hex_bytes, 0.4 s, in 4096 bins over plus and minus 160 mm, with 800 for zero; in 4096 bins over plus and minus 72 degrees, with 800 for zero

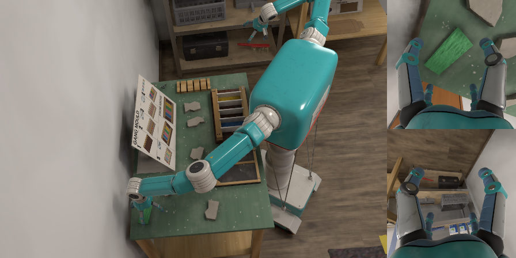R 204 1366 1581, -28 89 37, -80 -42 42, 123, tips 0 -68 124, 68 0 124, 0 68 123, -68 0 124. L -366 1476 596, 0 100 0, 17 0 99, 126, tips 0 70 123, 69 0 123, 0 -70 123, -70 0 123. Base. Camera 1509, -9 82 56, 99 11 0

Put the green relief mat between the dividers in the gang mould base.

8008008008008008000798008008008008008008008008008008008008457F982E8007FE7F2000800800800800800800800800800800800800800800800
